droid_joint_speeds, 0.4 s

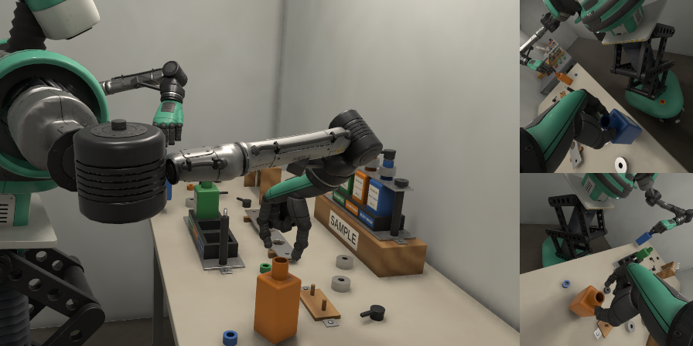R joints 55 87 -43 95 124 -99 -96, 374 -408 961, 0 -1 -100, -30 95 -1, 28, tips 15 18 124, 15 76 125, 6 44 74, -10 40 66, -22 39 59. L joints 64 65 -48 110 117 -97 -74, 384 222 967, 0 1 -100, 48 87 1, 11, tips 15 -29 124, 16 -65 125, 7 -45 63, -10 -42 56, -22 -42 51. Torso joints 231. Base. Camera -45 -1045 1293, 48 83 -27, 87 -49 6

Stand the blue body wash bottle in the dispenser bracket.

[0.00, 0.00, 0.00, 0.00, 0.00, 0.00, 0.00, 0.71, 0.000, 0.000, 0.000, 0.000, 0.000, 0.000, 0.000, 0.000, 0.000, 0.000, 0.000, 0.000, 0.000, 0.000, 0.000, 0.24, -0.59, -0.19, 0.21, -0.20, 0.18, 0.68, 1.00, 0.000, 0.000, 0.000, 0.000, 0.000, 0.000, 0.000, 0.000, 0.000, 0.000, 0.000, 0.000, 0.000, 0.000, 0.000, -0.001, 0.000, 0.000, 0.000]
